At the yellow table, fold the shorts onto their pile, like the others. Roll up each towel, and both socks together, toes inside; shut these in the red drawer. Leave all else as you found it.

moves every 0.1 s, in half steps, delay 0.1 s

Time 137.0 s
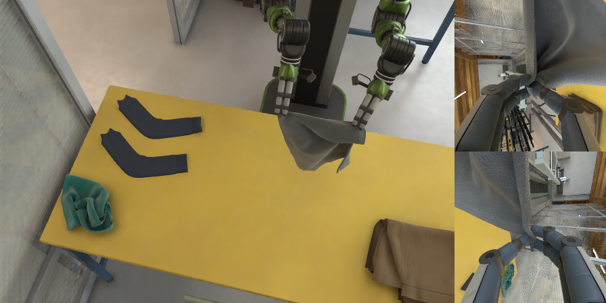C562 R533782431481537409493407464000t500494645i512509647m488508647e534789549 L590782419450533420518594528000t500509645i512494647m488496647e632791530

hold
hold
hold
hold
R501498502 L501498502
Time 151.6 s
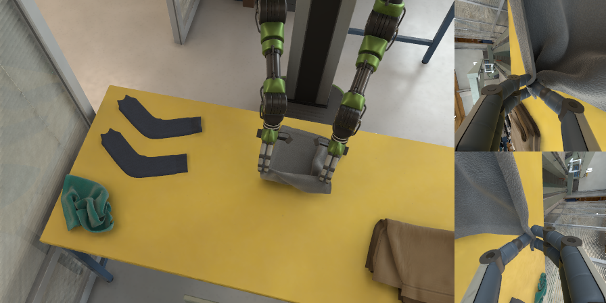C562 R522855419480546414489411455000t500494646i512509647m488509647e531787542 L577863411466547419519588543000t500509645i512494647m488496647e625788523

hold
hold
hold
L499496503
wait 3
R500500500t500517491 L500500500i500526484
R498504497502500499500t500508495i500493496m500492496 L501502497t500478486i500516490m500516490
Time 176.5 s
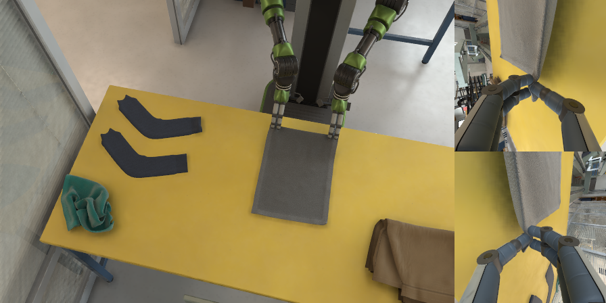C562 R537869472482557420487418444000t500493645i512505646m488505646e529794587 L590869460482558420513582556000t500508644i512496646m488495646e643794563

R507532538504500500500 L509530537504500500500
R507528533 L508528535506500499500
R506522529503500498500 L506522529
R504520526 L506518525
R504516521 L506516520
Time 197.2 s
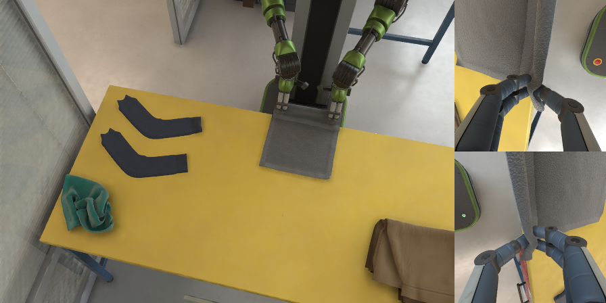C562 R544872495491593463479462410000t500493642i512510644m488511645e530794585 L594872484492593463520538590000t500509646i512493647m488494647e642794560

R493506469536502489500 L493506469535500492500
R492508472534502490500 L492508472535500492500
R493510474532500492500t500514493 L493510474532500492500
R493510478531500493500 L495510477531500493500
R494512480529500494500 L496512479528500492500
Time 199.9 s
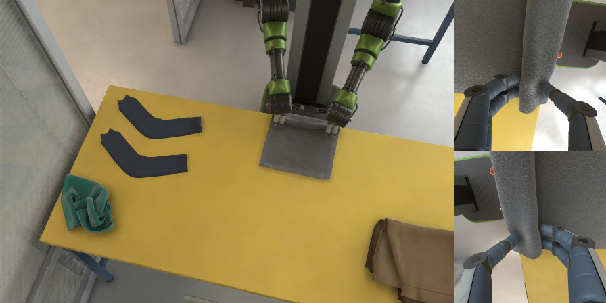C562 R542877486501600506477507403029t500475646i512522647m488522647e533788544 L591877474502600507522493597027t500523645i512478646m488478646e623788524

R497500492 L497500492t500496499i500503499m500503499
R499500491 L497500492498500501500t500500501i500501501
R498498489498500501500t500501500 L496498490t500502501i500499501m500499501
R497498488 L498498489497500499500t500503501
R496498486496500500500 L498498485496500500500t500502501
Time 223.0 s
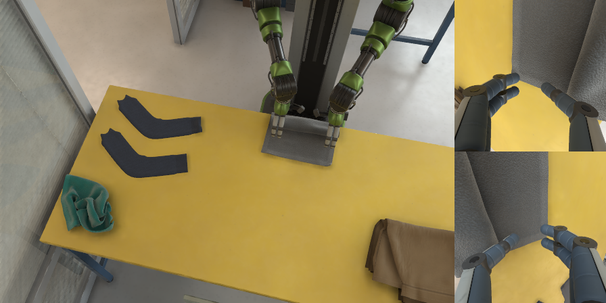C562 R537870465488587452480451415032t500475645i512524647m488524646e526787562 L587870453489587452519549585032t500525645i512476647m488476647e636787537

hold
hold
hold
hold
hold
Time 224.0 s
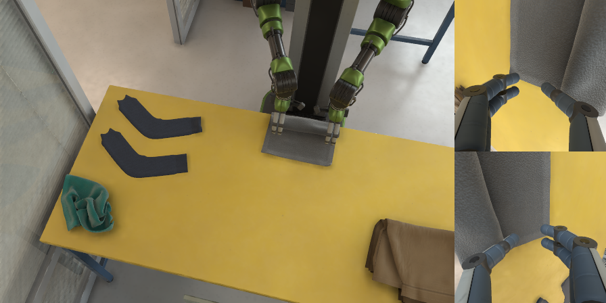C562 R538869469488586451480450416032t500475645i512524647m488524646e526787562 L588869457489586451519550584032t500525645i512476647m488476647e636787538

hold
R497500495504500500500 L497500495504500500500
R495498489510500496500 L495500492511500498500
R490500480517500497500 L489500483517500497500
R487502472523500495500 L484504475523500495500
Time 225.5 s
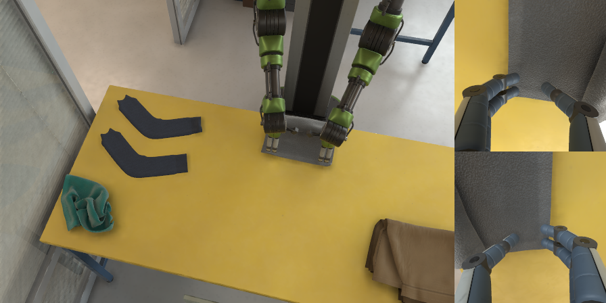C562 R533878456498600493477493403032t500475645i512524647m488524646e528777519 L582878444498600493522507597032t500525645i512476647m488476647e615777499

L503512501
R500504507
R499500510502500499500
hold
L504500510
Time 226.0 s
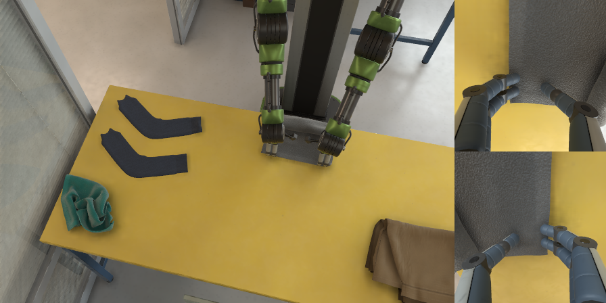C562 R533880454500600500477500403031t500475645i512524646m488524646e528766501 L581880443500600500522500597032t500525645i512476646m488476646e606765482

hold
hold
Rt500500501i500501500
Lt500500501
Rm500501501 Lm500499501
R501500506
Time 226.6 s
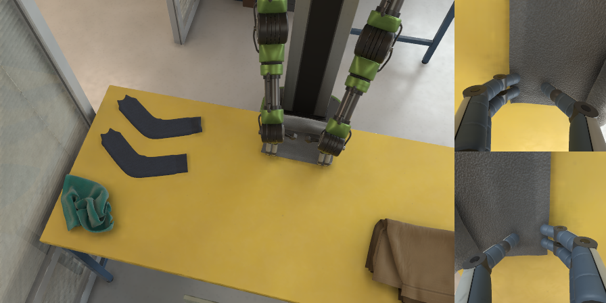C562 R533880454500600500477500403031t500475646i512524646m488523646e528765500 L582880443500600500522500597031t500525646i512476646m488477646e606764481

Li500499501m500498501
R501502506 L503502505t500501500
Rm500501500
Ri500501501
Lm500498500
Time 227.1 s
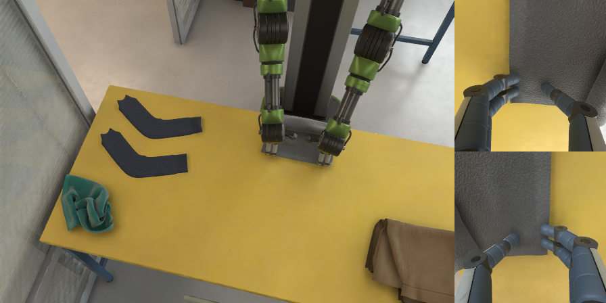C562 R533880454500600500477500403031t500475646i512524646m488524647e528765500 L582880443500600500522500597031t500525646i512477647m488477647e605763480

hold
Rm500502501 L503500508
hold
hold
Rt500499499 Li500498500
hold
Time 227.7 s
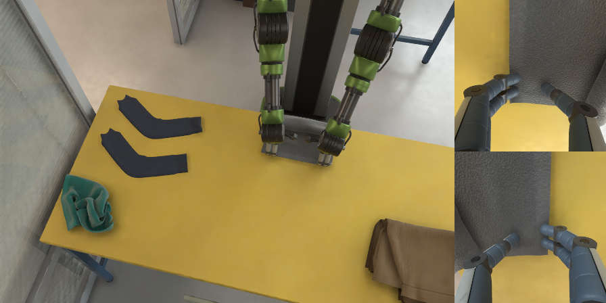C562 R533880454500600500477500403032t500475645i512524647m488524647e528765499 L581880443500600500522500597032t500525646i512476647m488476646e605763480

hold
Rt500504500i500496500m500496500 Lt500496500i500503500m500503500
Rt500503501i500495500m500495500 Lt500495500i500505500m500504500
Rt500504501i500495500m500495500 Lt500495500m500505500
Rt500504500i500495500m500495500 L504502507t500495500i500505500m500504500
Rt500505500i500495500m500495500 Lt500495500i500505500m500504500
Rt500505500i500495500m500495500 Lt500495500m500504500
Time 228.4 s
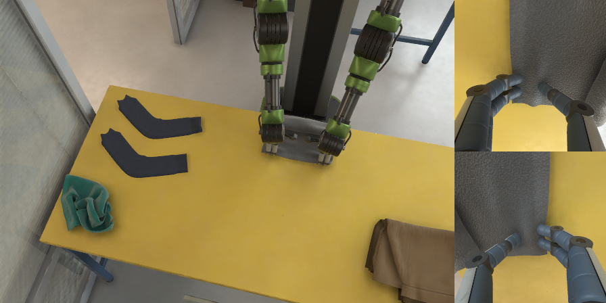C562 R533880454500600500477500403023t500479646i512518647m488518646e528765499 L581880443500600500522500597022t500520646i512481646m488480646e605763480

Rt500505500i500495500m500495500 Lt500495500i500504500m500504500
Rt500505500i500495500m500496500 Lt500495500i500504500m500504500
Rt500505500i500495500m500496500 Lt500495500i500504500m500504500
Rt500504500i500495500m500496500 Lt500496500i500505500m500504500
R500502507t500504500i500495500m500496500 L503500508t500496500i500504500m500504500
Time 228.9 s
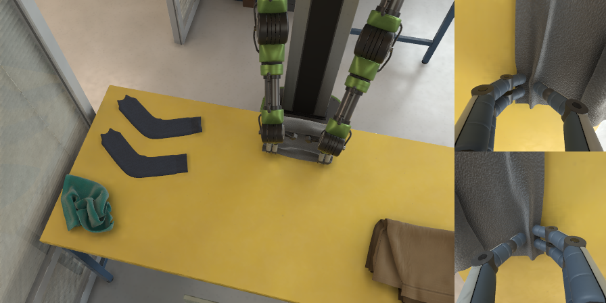C562 R533880454500600500477500403008t500486645i512511646m488512646e528765499 L582881443500600500522500597009t500512645i512486646m488486646e605763480

Rt500504500i500495500m500496500 Lt500496500i500504500m500504500
Rt500504500i500495500m500496500 Lt500496500i500505500
Rt500505500i500495500m500496500 Lt500495500m500505500
Rt500500499i500494500m500495500 L504502507t500500499i500505500
Rt500500499i500498499m500495500 Li500506500m500506500
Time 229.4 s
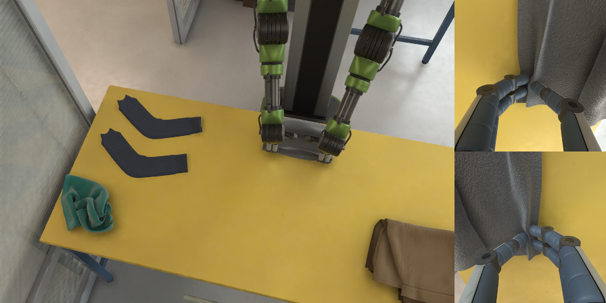C562 R533880454500600500477500403001t500489646i512507647m488507647e528764499 L581880443500600500522500597003t500509646i512490647m488488647e605763480

R501502509i500499499m500494500 Lt500500499i500507499m500507499
Rt500502499i500497498m500499499 Li500507499m500507499
Rt500510496i500491496m500494496 L504502510t500499500i500502499m500504499
Rt500518492i500485494m500488494 Lt500491497i500508497m500507497
R501500509t500522489i500482491m500484492 L505500511t500483492i500514493m500513494
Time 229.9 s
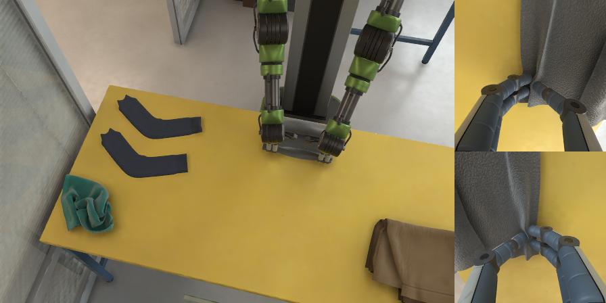C562 R533880454500600500477500403000t500488645i512505647m488505647e528764499 L581880443500600500522500597003t500512646i512494648m488492647e605763480

R500500507 Lt500477488i500518491m500518491
R500502507
L504500507t500479489
Lm500515493
L504502507
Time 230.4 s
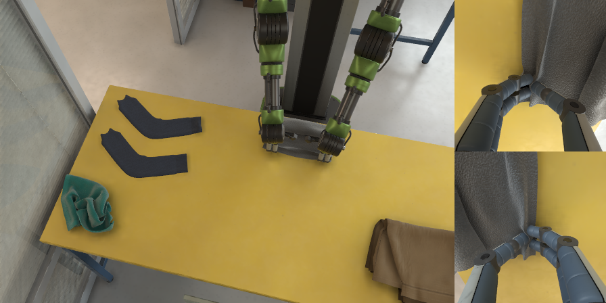C562 R533881454500600500477500403000t500489645i512504646m488504646e528764499 L581880443500600500522500597000t500510645i512495647m488495646e606764481

hold
hold
hold
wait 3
R500502507
hold
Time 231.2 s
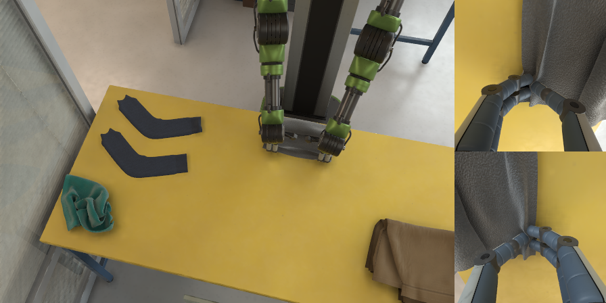C562 R533881454500600500477500403000t500489645i512504646m488504646e528763498 L581880443500600500522500597000t500510645i512495647m488495646e606763480

hold
hold
hold
hold
R500498507498500501500 L503500505498500501500
R501490509497500502500 L504492507496500500500
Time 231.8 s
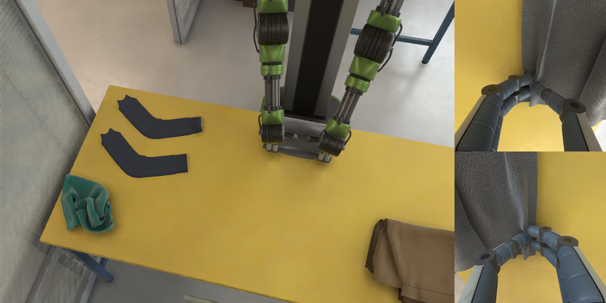C562 R533881454500600500477500403000t500489645i512504646m488504646e528763497 L581880443500600500522500597000t500510645i512495647m488495646e605763480

R500482512492500503500 L505484508494500501500
R500472514490500504500 L507474512491500501500
R500466514488500503500 L506464510488500503500m500514493
R500460512486498504500 L506460510485500502500
R499454510484498505500 L505454508483500503500
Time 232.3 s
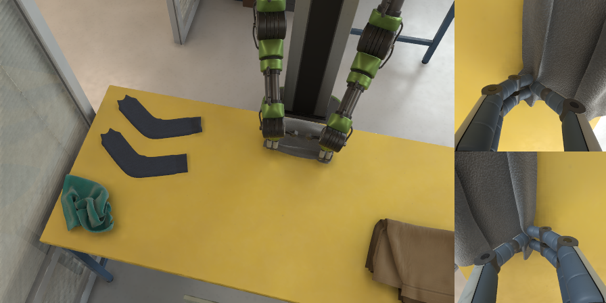C562 R533876455499600494477494403000t500489645i512504646m488504646e528777518 L582876444498600495522506597000t500510645i512495647m488495646e614777498

R500450507483500506500 L504450507482500504500
R500444507478500507500 L503442505477500505500
R500438507474500507500 L503438505475500506500
R500430507472500508500 L503432505471500506500
R500426507469500507500 L503428505469500507500
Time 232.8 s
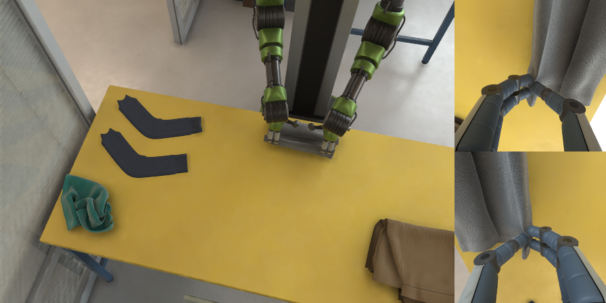C562 R533865456495598479478479405000t500489645i512504646m488504646e528783536 L582865444495598480522521595000t500510645i512495647m488495646e622783513

R499424506468500509500 L503424505467500507500
R498426504466500510500 L504424502467500507500
R498426501466500510500 L503426501467500507500
R498428501468500509500 L502428499468500509500
R498428501469500507500 L502428499469500507500
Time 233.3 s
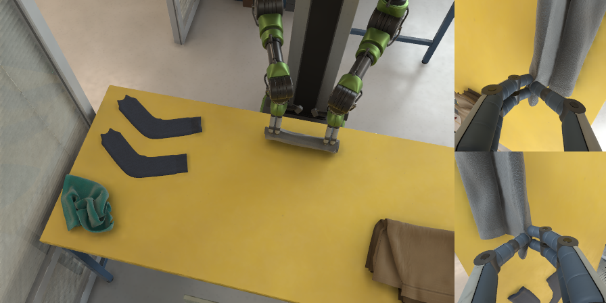C562 R533849456490590457480456412000t500489645i512504647m488504646e527786551 L582849444490590458520543588000t500509645i512495647m488495646e629786527

R498428501469500507500 L502428499469500507500
R498428497472500508500 L501428497473500505500
R497428492474500507500 L500430493473500505500
R497430488475500506500 L499430487475500506500
R494428483475500506500 L497428480475500506500
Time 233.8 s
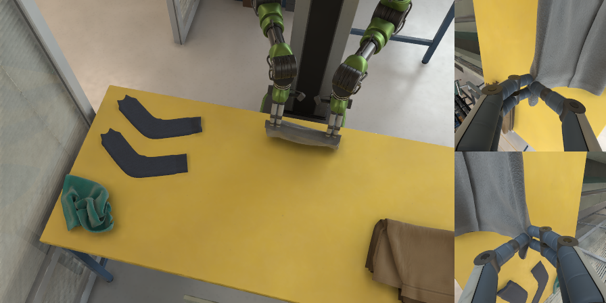C562 R533836455487580442482440422000t500490645i512504647m488504646e527787559 L582836443486580442518560578000t500509645i512495647m488495646e633787534

R492430476476500508500 L496428474475500506500
R492428472476500508500 L494428471477500505500
R490430469478500507500 L493430467477500505500
R490430466478500507500 L491430463477500505500
R488432462480500506500 L490434461479500504500
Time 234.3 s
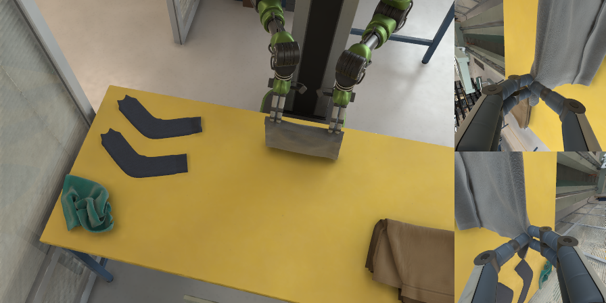C562 R532819448484568428485426434000t500490644i512504647m488504646e526787560 L580820437483568429515573566000t500509645i512495647m488495646e634787535

R489436460480500506500 L491436459479500504500
R488440458482500504500 L490440457482500504500
R489444455482500504500 L491444456482500504500
R489446455482500504500 L490448454483498503500
R487452456484500505500 L491452456483498503500
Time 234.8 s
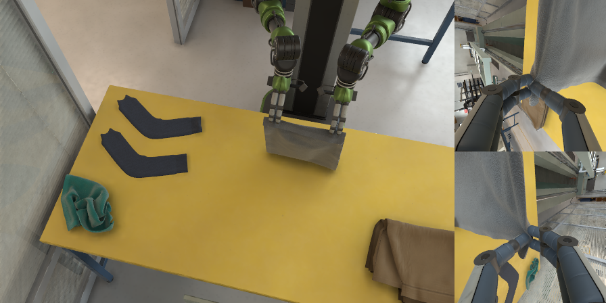C562 R530806439482557420487418444000t500490644i512504647m488504646e527787555 L578807428481557420513582556000t500509644i512495647m488495646e631786531

R486456455484500505500 L489456453483500503500
R486458452484500505500 L488458451483500503500
R486460447486500504500 L488460446486500504500
R486460443486500504500 L488462444486500504500
R484464441486500504500 L486464440488500503500
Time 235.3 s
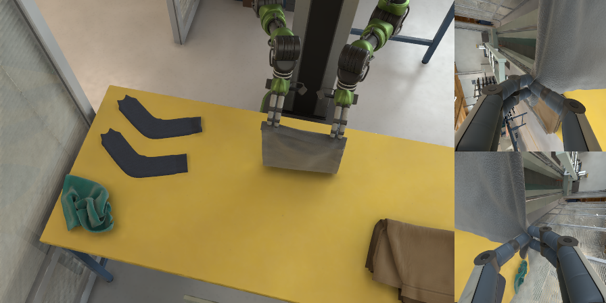C562 R528798430481548415490412453000t500490644i512504647m488504646e528786550 L576798419480548415511587547000t500509644i512495647m488495646e628786526

R483466440488502503500 L485466439488500503500t500481490
R482468438488502503500 L486468436488500503500
R482470438489500502500 L487472437489500502500
R483474440490500504500 L486474440489500502500
R484478444492500503500 L486478443491500501500
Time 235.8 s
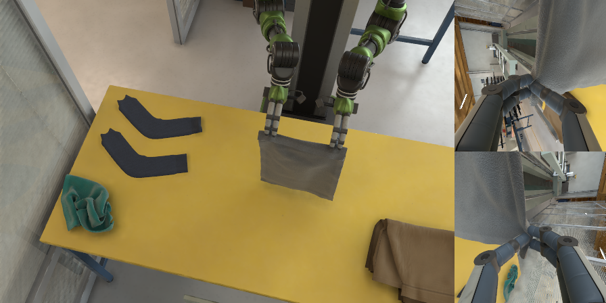C562 R525791417479541411491409460000t500490644i512504647m488504646e528784540 L573792406479541411509591540000t500509644i512495647m488495646e624784518

R485482450492500503500 L489482448491500501500
R487484454 L489484453
R489488460494500501500 L492488460494498501500
R490490466 L492490465
R492492472497500502500 L495492473
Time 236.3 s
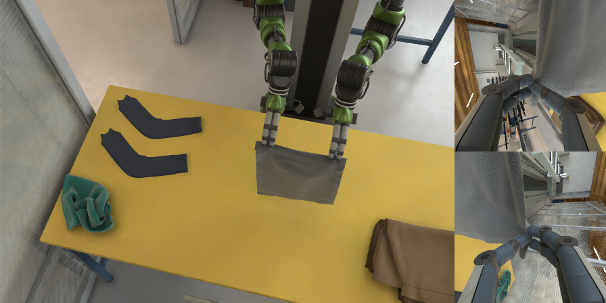C562 R522787406479536409492407465000t500490644i512504647m488504646e528782531 L570788394479536409508593535000t500509644i512495647m488495646e620782509

R493494478 L496494479498500501500
R494496487498500501500 L499496487
R497496495
hold
hold
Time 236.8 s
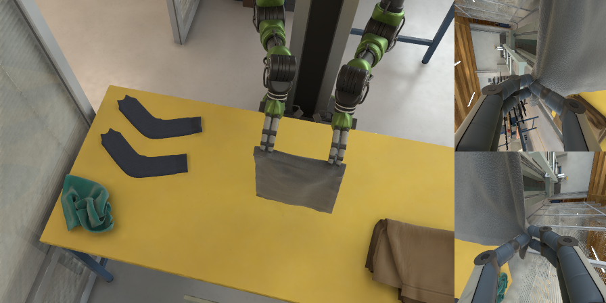C562 R521787402479534408493406466000t500490644i512504647m488504646e528781528 L569787390478535409508594534000t500509644i512495647m488495646e619781507

hold
hold
hold
hold
hold
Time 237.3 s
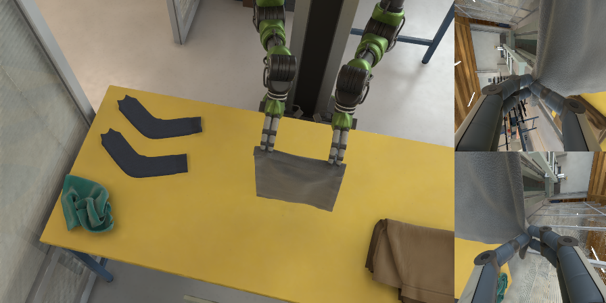C562 R521786402479534408493406467000t500490644i512504647m488504646e528781528 L569787390478535409508594534000t500509644i512495647m488495646e619781507

hold
hold
hold
hold
hold
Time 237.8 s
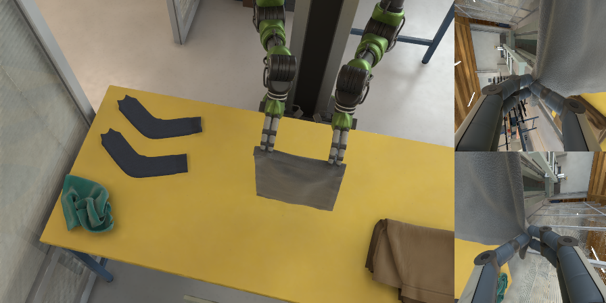C562 R521786402479534408493406467000t500490644i512504647m488504646e528781528 L569787390478535409508594534000t500509644i512495647m488495646e619781507

hold
hold
R499506503 L501506502
R500514504 L502512503
R500522507 L503522508
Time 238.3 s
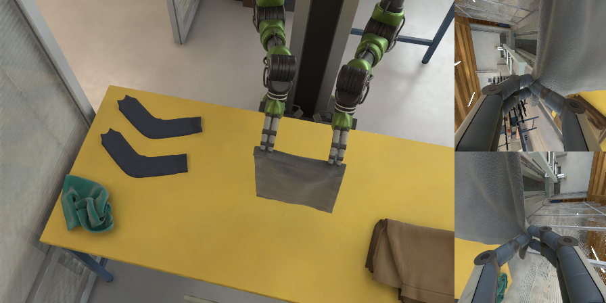C562 R521787402479534408493406467000t500490644i512504647m488504646e528781528 L569787390478535409508594534000t500509644i512495647m488495646e619781507

R501528509 L502528511
R500534512 L503534512
R502540515502500499500 L504540514
R503548520 L504548518501500497500
R504552521 L507552522
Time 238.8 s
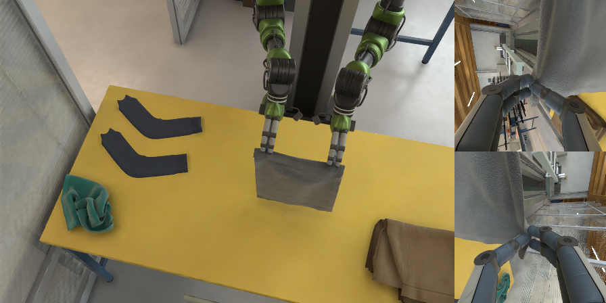C562 R521793404479534408492406466000t500490644i512504647m488504646e528782531 L570793392478535409508594534000t500509644i512495647m488495646e620782510

R504556526503502501500 L507556526502500499500
R507560531 L509560532502498499500
R509562537504500500500 L510562539503498498500
R510564543 L513564544
R511564547504500500500 L514562548503500498500
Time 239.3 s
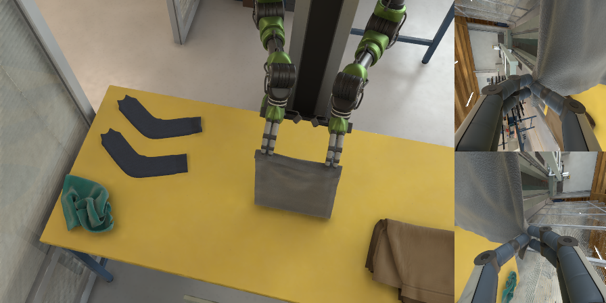C562 R523804409479536409492407465000t500490644i512504647m488504646e528784538 L571804398479536409508593535000t500509644i512495647m488495646e623784516

R511564552504500500500 L514562553504500500500
R512562556504500500500 L513560555504500500500
R513560558504500500500 L514558557504500500500
R515560561504500500500 L516558559506500499500
R516558563504500500500 L518558562
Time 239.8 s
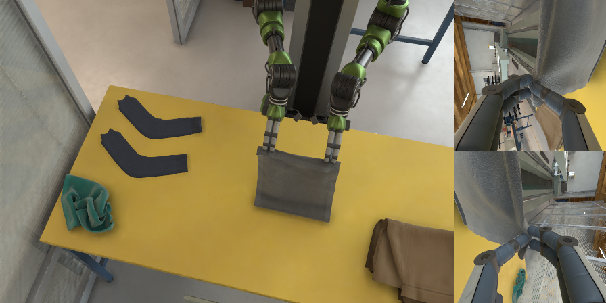C562 R525818420479539410491408462000t500490644i512504647m488504646e527786550 L574819409480539410509592538000t500509644i512495647m488495646e629786527

R514558564506500499500 L519556564506500499500
R515556566 L517556565
R515556566506500499500 L517554565506500499500
R516556568 L518556567
R516556568506500499500 L518556567506500499500
